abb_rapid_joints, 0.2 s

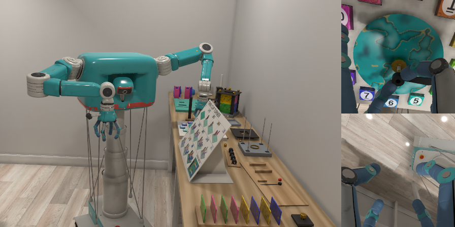R joints 71 55 -69 114 -96 87 111, 410 -197 127, 0 0 -100, -78 62 0, 67, tips 0 -40 123, 41 0 123, 0 40 123, -40 0 123. L joints 81 113 -116 136 -102 53 66, 233 459 73, 0 0 -100, 89 45 0, 12, tips 0 14 110, 84 0 118, 0 -12 110, -84 0 117. Torso joints 471. Base. Camera 1733 -652 665, -82 49 -29, 49 87 6
T_ROB_R: MoveAbsJ [71.1,55.0,-68.7,113.9,-96.0,87.4,111.2], vmax, fine, tool0;
T_ROB_R: g_MoveTo 66.7;
T_ROB_R: Set_thumb [0.0,-40.3,123.2];
T_ROB_R: Set_index [40.8,0.0,123.1];
T_ROB_R: Set_middle [0.0,39.8,122.6];
T_ROB_R: Set_ring [-40.1,0.0,122.9];
T_ROB_L: MoveAbsJ [80.8,112.6,-116.3,135.9,-102.3,53.1,65.6], vmax, fine, tool0;
T_ROB_L: g_MoveTo 12.0;
T_ROB_L: Set_thumb [0.0,13.8,110.4];
T_ROB_L: Set_index [83.6,0.0,118.0];
T_ROB_L: Set_middle [0.0,-11.6,110.4];
T_ROB_L: Set_ring [-84.1,0.0,117.2];
Set_torso [470.6];
Set_base [0.0,0.0,0.0];

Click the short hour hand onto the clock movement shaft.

T_ROB_R: g_MoveTo 67.0;
T_ROB_R: Set_index [40.2,0.0,123.4];
T_ROB_R: Set_middle [0.0,40.2,122.6];
T_ROB_R: Set_ring [-39.7,0.0,122.9];
T_ROB_L: MoveAbsJ [79.0,110.5,-117.2,135.1,-104.8,50.7,67.6], vmax, fine, tool0;
T_ROB_L: g_MoveTo 0.0;
T_ROB_L: Set_thumb [0.0,12.0,109.2];
T_ROB_L: Set_index [83.1,0.0,118.1];
T_ROB_L: Set_middle [0.0,-8.7,108.5];
T_ROB_L: Set_ring [-84.2,0.0,117.1];
Set_base [-0.3,0.0,0.0];
